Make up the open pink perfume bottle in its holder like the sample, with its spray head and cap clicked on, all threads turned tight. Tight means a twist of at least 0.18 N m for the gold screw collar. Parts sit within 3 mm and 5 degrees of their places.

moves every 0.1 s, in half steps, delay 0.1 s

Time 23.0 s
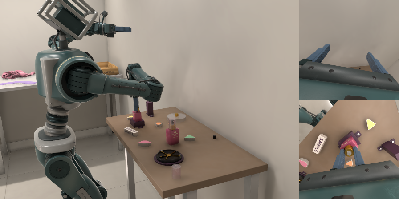C516 R475628638500600500517500599026e497583568 L471523672600507499499489401110e357542713

R501502503502616501500e498508499
R501502503503618499500e504492497
R502502501501618498500
R502502501500616500500
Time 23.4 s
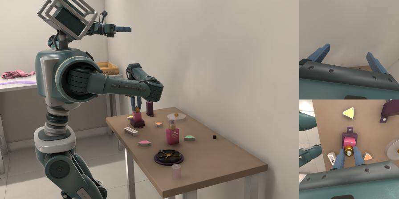C516 R475628638500600500584500554026e497583568 L471523672600507499499489401110e357542713

R502502501500616500500e501498498
R502502501501616498500
R502502501501616498500
R502502501501616498500e498508499
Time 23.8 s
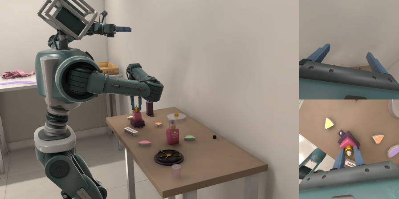C516 R475628639500600500597500475026e497583568 L471523672600507499499489401110e357542713

R502502501500616500500e503492499
R502500501500616500500
R503500499500616500500
R503500499501616498500e503496499
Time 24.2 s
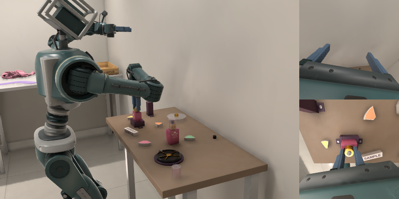C516 R475628639499600500547500412026e497583568 L471523672600507499499489401110e357542713

R503500499501616498500
R503500499500616500500
R500500500500616500500
R500500500500618500500
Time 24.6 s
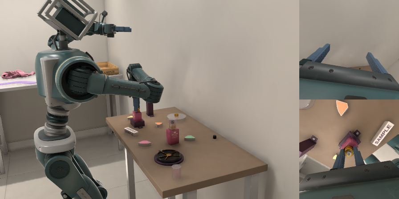C516 R475628638499600500467500406026e497584567 L471523672600507499499489401110e356542713

R500500500500610500500
R500500500500570500500
R500500500500528500500
hold
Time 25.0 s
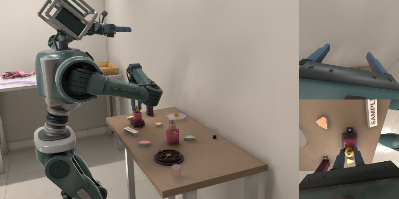C516 R475628638499600500418499443026e495588568 L471523672600507499499489401110e356542713

hold
R499500502500454500510
R499500502500408500500
R499500502500386500500
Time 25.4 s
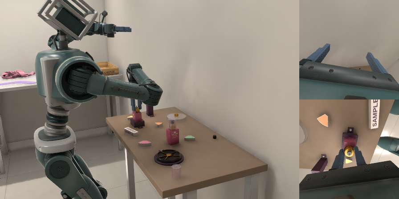C516 R475628638499600500431499428035e495587568 L471523672600507499499489401110e356542713

R500500500500384500500
R500500500500384500500
R500500500500384500500
R500500500500384500500
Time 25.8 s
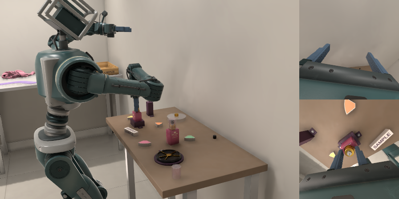C516 R475628639500600500506500400036e497583568 L471523672600507499499489401110e356542713

R500500500500384500500
R500500500500384500500
R500500500500384500500
R500500500500384500500
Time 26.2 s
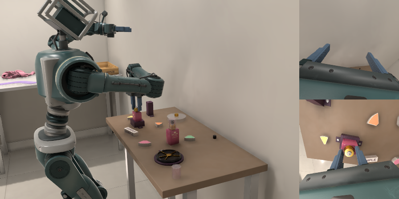C516 R475628639500600500578500437036e498579568 L471523672600507499499489401110e356542713

R501500498500386500500
R500500500500386500500
R500500500499384502500
R500500500499384502500
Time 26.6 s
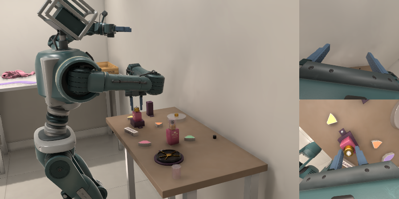C516 R475628638500600500599500514036e499575568 L471523672600507499499489401110e356542713

R500500500500384500500
R500500500500384500500
R500500500500384500500
R502500501500384500500
